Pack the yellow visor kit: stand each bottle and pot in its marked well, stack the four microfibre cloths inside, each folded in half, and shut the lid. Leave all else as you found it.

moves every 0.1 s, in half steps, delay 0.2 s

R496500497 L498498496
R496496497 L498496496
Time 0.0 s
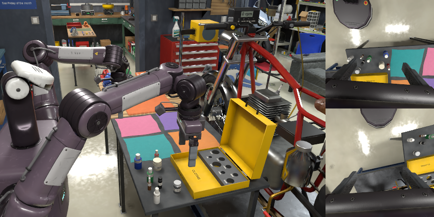C525 R518629437500600500483500599110e454575395 L454642536500600500483500599110e379575522

R498488496e502492504 L497488499e505488502
R497478495e504480500 L497476499e504476503
R497468495e505470502 L498466496e504466503
R496458497e501464506 L497456495e504460500
R496450497e494460514 L498448496e507454496
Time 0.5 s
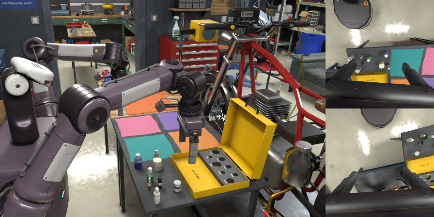C525 R518626437500600500483500599110e453572395 L454638536500600500483500599110e379573522

R498448496e492462515 L497448499e507454496
R498456496e500462509 L497454499e506458499
R496458497e501464506 L498456496e506458499
R496460497e502464504 L498460496e505460502
R498460496e502464504 L498460496e505460502
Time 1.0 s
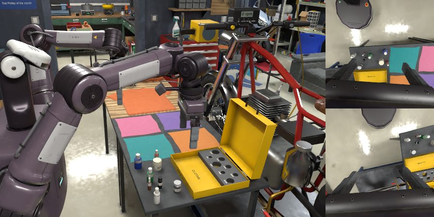C525 R518613437500600500483500599110e452561397 L454625536500600500483500599110e379561521

R498462496e505464502 L498460496e504460503
R496460497e505464504 L498458496e505458502
R495458496e503462505 L498458496e505458502
R495458496e502462504 L496458497e505458502
R498460496e504462503 L496458497e505460502
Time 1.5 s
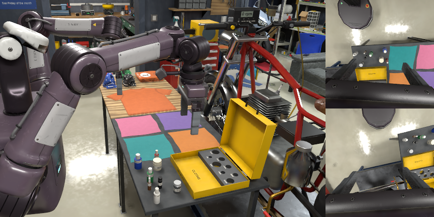C525 R518601437500600500483500599110e452550397 L454614536500600500483500599110e379549521

R498458496e501464506 L498456496e505458502
R498460496e503464505 L498456496e505458502
R496458497e503462505 L498456496e505458502
R495458496e503462505 L498456496e505458502
R495458496e502462504 L496458497e505458502
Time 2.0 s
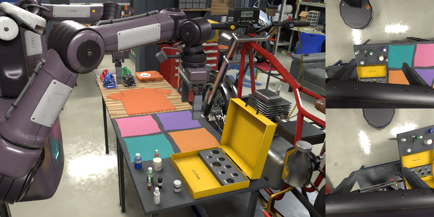C525 R518590437500600500483500599110e452538397 L454602536500600500483500599110e379538521

R498462496e505464502 L496462497e504460503
R498470496e512464493 L498468496e504464507
R496480497e512474493 L498478496e505474509
Re507490501 L498490496
hold
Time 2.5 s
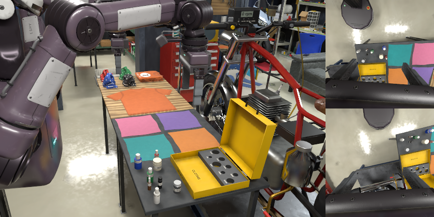C525 R518580437500600500483500599110e453526396 L454593536500600500483500599110e379527521

R497498495
hold
R495498496
hold
hold
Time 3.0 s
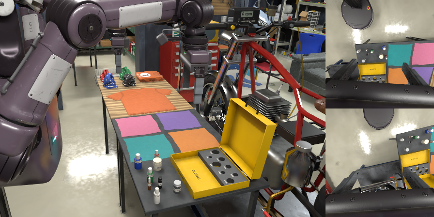C525 R518579437500600500483500599110e454525395 L454592536500600500483500599110e379525522

R498508496500498500500
R500520496498496501500
R501530493496494505500
R501540493494492506500
R499550494494490506500
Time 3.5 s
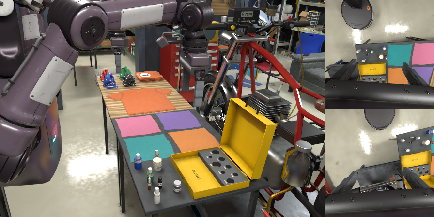C525 R519582437499600499481501598110e455525394 L454592536500600500483500599110e379525522

R498562492492488506500
R498572492492486506500
R496580493493484508500
R492588493492480511500
R488596495492478511500
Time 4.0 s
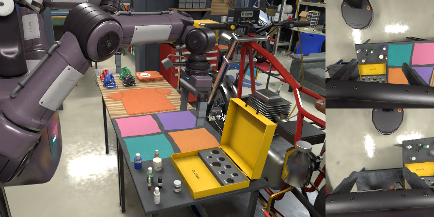C525 R519599436493599491470506595110e462530394 L454592536500600500483500599110e379525522

R482602500494476510500
R476606501496474509500e546554498
R470612503498470510500e548562497
R463614506500470509500e546566496
R455616513503468510500e541570496
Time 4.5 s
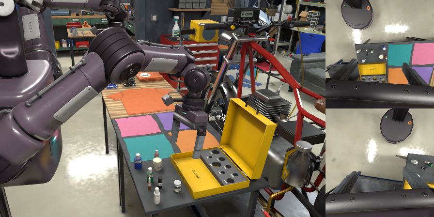C525 R515628436486597482448508585110e473541393 L454592536500600500483500599110e379525522

R446616517507468510500e540576495
R438612524511468508500e536580492
R429606529514470509500e531582490
R421602535518472509500e527590488
R415594540523474506500e524596481
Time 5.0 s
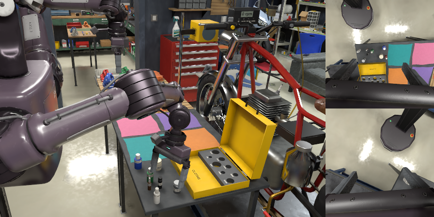C525 R503657441483597482426500567110e484561391 L454592536500600500483500599110e379526522

R411582545525476505500e517598482
R408570549529480503500e510602481
R408558553530486502500e500602479
R409546555532490501500e492600477
R414534555532496501500e485598476
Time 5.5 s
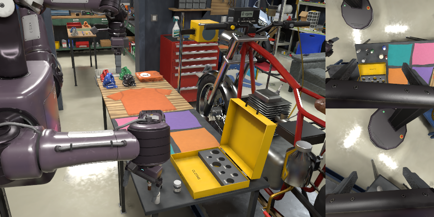C525 R477684455480598501412481544110e490587386 L454592536500600500483500599110e379526522

R420520554533500498500e477600474
R431508550532506497500e470596469
R443500546530512497500e463594468
R454494538528516497500e455590467 L498498496
R468488529524520494500e448584466
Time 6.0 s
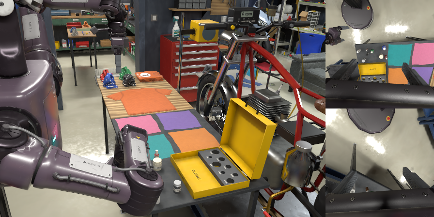C525 R456691470481594530412470537110e485615378 L454592536500600500483500599110e379525522

R478486518521524493500e444578466
R489486508517528493500e439572467
R497486499512528493500e435564467
R505490488508530494500e432556466
R512494476503532494500e432550466
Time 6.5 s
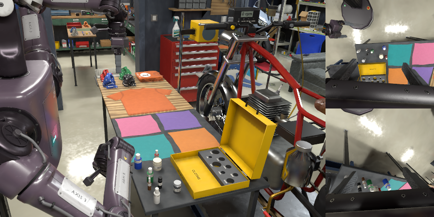C525 R449687476495586550420466549110e470637369 L454592536500600500483500599110e379525522

R515496465501534493500e430544467
R515500456496532493500e430538467
R515504447493530495500e432532470
R515506442491530496500e435524471
R512506437488530495500e439518474
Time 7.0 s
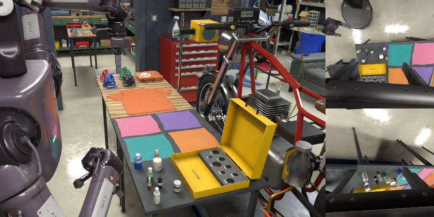C525 R453687469513586550434470569110e451651359 L454592536500600500483500599110e379525522

R510508434486528496500e441514475
R507508433485524497500e445510477
R504508435485522497500e450506479
R500508436486520499500e456504480
R499508439486518499500e458502484
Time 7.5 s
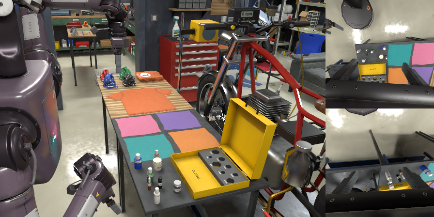C525 R457689450528590532456483588110e433656351 L454592536500600500483500599110e379525522

R498506445486516499500e462500488
R496504450487514500500e467500488
R495502457488510499500e472498490
R495502464490508498500
R495500473493506499500
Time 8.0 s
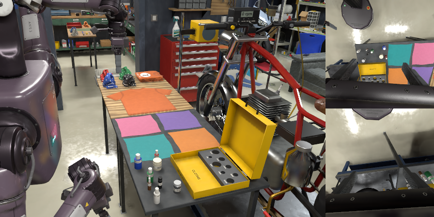C525 R457691435532593515471495595110e422656346 L454592536500600500483500599110e379525522

R496500480496504500500
hold
R499500494498502501500
hold
hold
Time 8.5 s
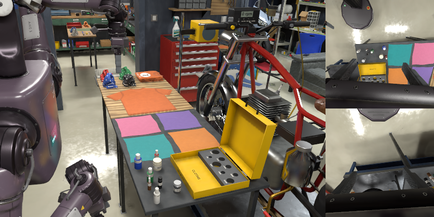C525 R456691429533594509474500597110e419656344 L454592536500600500483500599110e379525522

hold
hold
hold
R496498497
R495498496
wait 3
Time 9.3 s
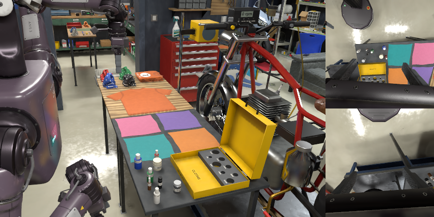C525 R456691429533594508475500597110e418656344 L454592536500600500483500599110e379525522

B501502501
B504509502
B507518504
B511526507
B514534510
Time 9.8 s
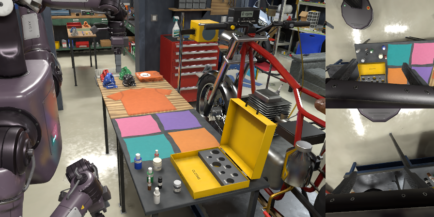C525 R456691431533594509474500597110e418656346 L454591537500600500483500599110e380525524

B517541511
B519547512
B521551513
B522554514
B522555515
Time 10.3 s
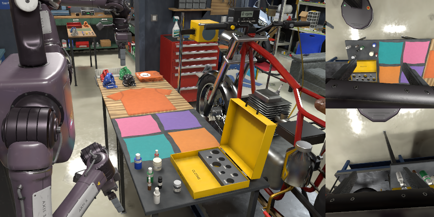C525 R461691458532594510471500596110e426656368 L454592564500600500479500598110e381525544

B522555515
B522554515
B521552514
B519548513
B517543511
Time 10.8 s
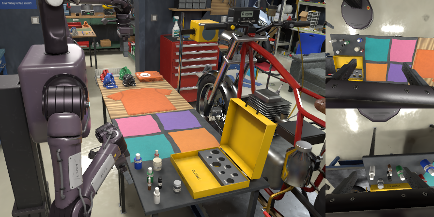C525 R465691491532594511466500594110e435656402 L453592597500600500474500597110e380525576

B515536509
B512529507
R499500494502500499500 B509521506
B505512504
hold
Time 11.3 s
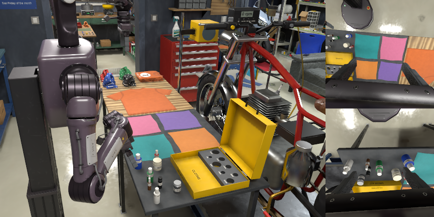C525 R467691519531594513462500592110e441656427 L450592624500600500470500595110e378525598

hold
hold
hold
hold
R499500503
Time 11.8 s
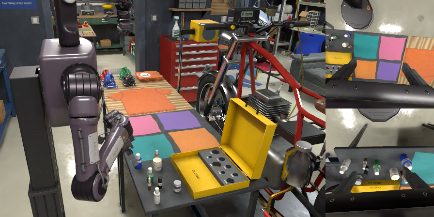C525 R467691520531594513461500592110e442655430 L450591625500600500469500595110e378525601

B503505500
B510515499
L498498496 B518528498
B525538498
B529545498
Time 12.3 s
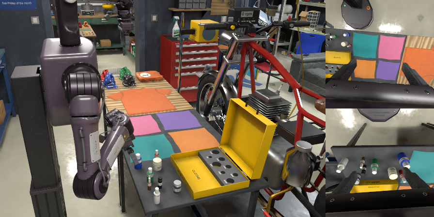C525 R468691524532594514461499592110e443656434 L451591629500600500470500595110e379525605

B529546497
B526542497
B521533498
B514522499
hold
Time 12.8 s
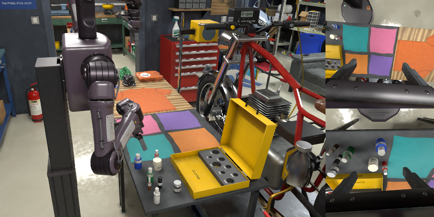C525 R476691553531594512462500593110e450656460 L460593660499600499470501596110e387525632

hold
hold
hold
hold
hold
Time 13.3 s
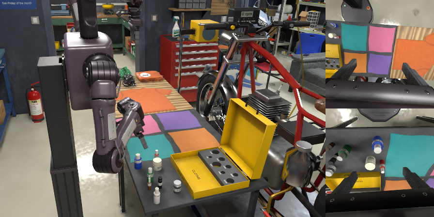C525 R477691554532594513462500593110e451655465 L460591659500600500471500596110e388525637

hold
hold
hold
hold
R495506496502498499492
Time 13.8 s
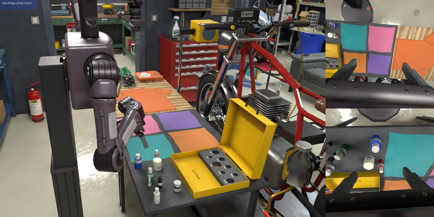C525 R477691556532594513463500593110e451656466 L461592662500600499471500596110e389525638

R494518497503496496476
R490528494502494495500
R488536490503494494460
R487540489503492494460
R489542488503492494464
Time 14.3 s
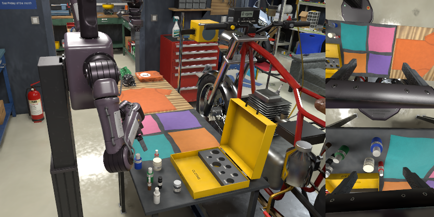C525 R476695555534593515460500592110e461653463 L461592661500600500471500596110e389525638

R489546488503494496473
R492552489501496497500
R491552491500498500487e584450564
R494548494e557462556
R495540496499498503497e535474536
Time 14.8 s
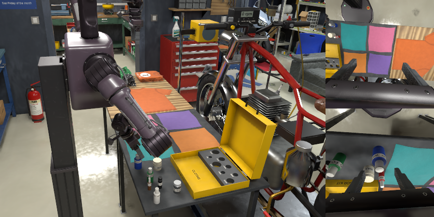C525 R473709552538590520455500589066e494639471 L461592661500600500471500596110e389525638

R497532495e520484521
R497526495500500500500e513488516
R498518496e507492514
R499510498e506496511
R499504498
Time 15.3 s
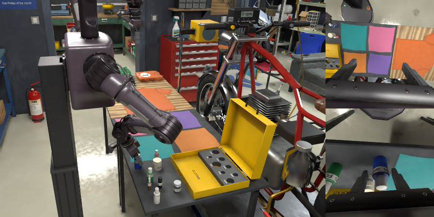C525 R473718552538591519454500589056e504632482 L461592661500600500471500596110e389525638

hold
hold
hold
R497498499500500500494
R498496501
R497498499500500500492
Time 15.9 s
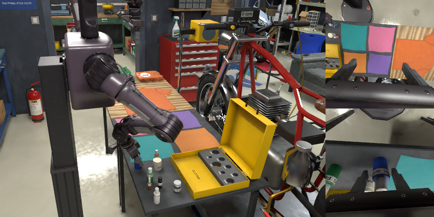C525 R473719552538591519454500589056e504631483 L461592661500600500471500596110e389525638

hold
R499500498502500499492
hold
R499498498500500500492
hold
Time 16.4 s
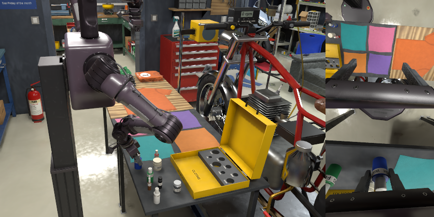C525 R473719552538591519454500589041e504632483 L461592661500600500471500596110e389525638

R498500496500500500492
hold
R499498498
hold
hold
hold
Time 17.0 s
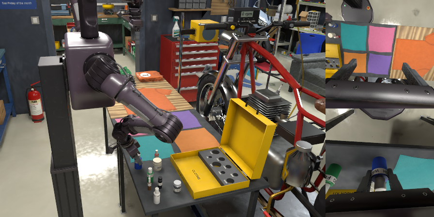C525 R473719552538591519454500589037e504632483 L461592661500600500471500596110e389525638

hold
R499488498
R499476498
R499464498
R499450498
R500434500
R506426503
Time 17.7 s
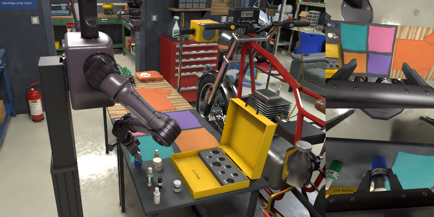C525 R473716552537591519454500589037e501634478 L461592661500600500471500596110e389525638

R531432506
R553444510
R573468513
R585488519
R589496523e497514529
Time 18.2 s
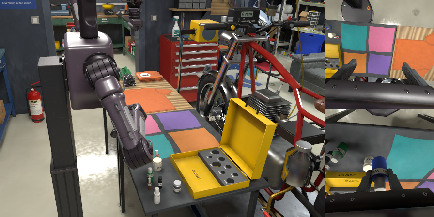C525 R479697554537591519454500589036e475647462 L461592661500600500471500596110e389525638

R585500523
R585498523
R581498520
R583498520e539492531 L495498496
R585500519e549486528
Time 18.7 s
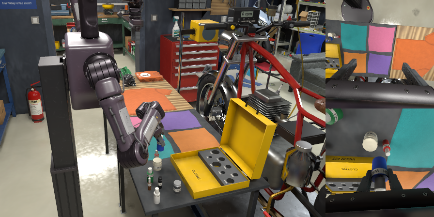C525 R503696560537591519454500589036e473651468 L461592661500600500471500596110e389525638

R587498519e546482528
R585498519e545482528
R583498520e545480528
R583500520e543478529
R580498519e541476530
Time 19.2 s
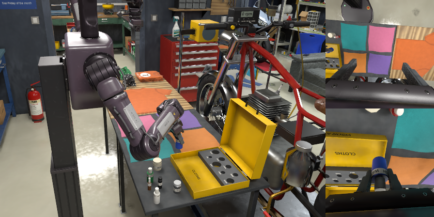C525 R527696566537591519454500589036e485648477 L461592661500600500471500596110e389525638

R575498517e538474530
R569498515
R562498515
R554498512
R546498510
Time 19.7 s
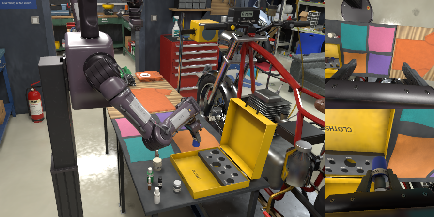C525 R547697572537591519454500589036e495641485 L461592661500600500471500596110e389525638

R538498507
R530498505
R522498502
R514498501
hold
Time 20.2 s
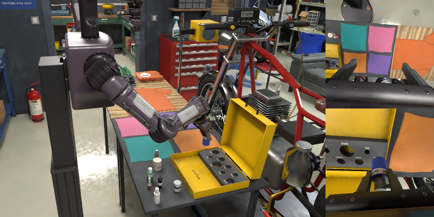C525 R561697576538591519454500589036e500637491 L461592661500600500471500596110e388525638

R499498498
hold
hold
R506502499
R516506501
R527510504
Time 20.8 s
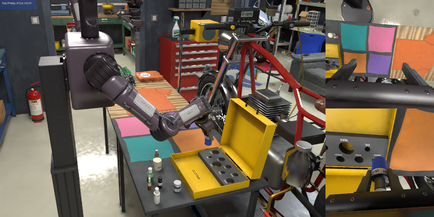C525 R564697576538591519454500589036e501636492 L461592661500600500471500596110e388525638

R535516506
R535520506
R531522506
R522522504
R516518501
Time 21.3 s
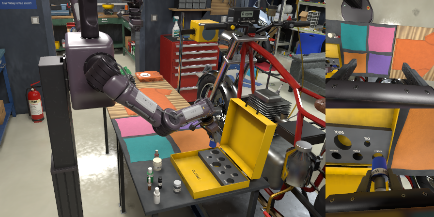C525 R572702578537591519454500589036e503633498 L461592661500600500471500596110e389525638

R508514498
R504510498
R501504497
hold
hold
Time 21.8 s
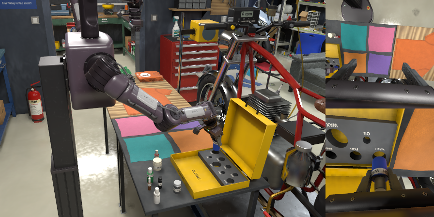C525 R576707579538591519454500589036e504631503 L461592661500600500471500596110e388525638

hold
hold
hold
R497496499
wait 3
R498500496
R498504496
R498508496
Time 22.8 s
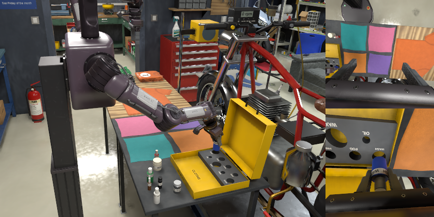C525 R577707579538591519454500589036e504631503 L461592661500600500471500596110e388525638

R498508496
R497508495
R495510496
R496510497
R498508496
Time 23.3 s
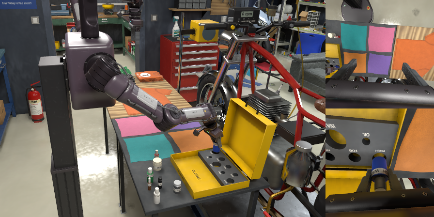C525 R577710579538591519454500589036e503631504 L461592661500600500471500596110e388525638

R498508496
R498510496
R498508496
R498508496
R496508497
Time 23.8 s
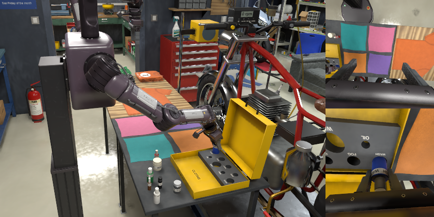C525 R576713579538591519454500589036e503632505 L461592661500600500471500596110e388525638

R496508497
R496508497
R498510496
R498508496
R499508498
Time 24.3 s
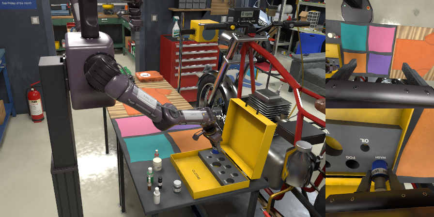C525 R576715579538591519454500589036e502632506 L461592661500600500471500596110e388525638

R498508496
hold
hold
R496500497500500500510
R496500497500500500505
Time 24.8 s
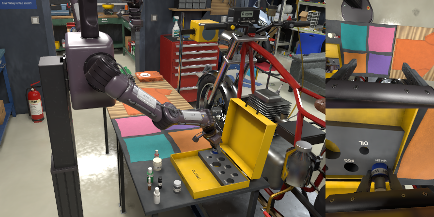C525 R577718579538590519454500589036e502632508 L461592661500600500471500596110e388525638

hold
hold
hold
hold
hold
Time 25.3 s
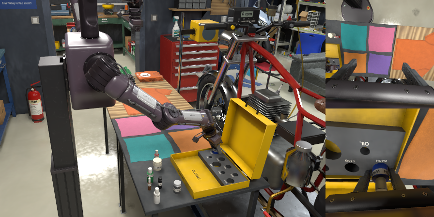C525 R576718579538590519454500589042e502632508 L461592661500600500471500596110e389525638

hold
hold
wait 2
R498486496
R498474496
R498460496
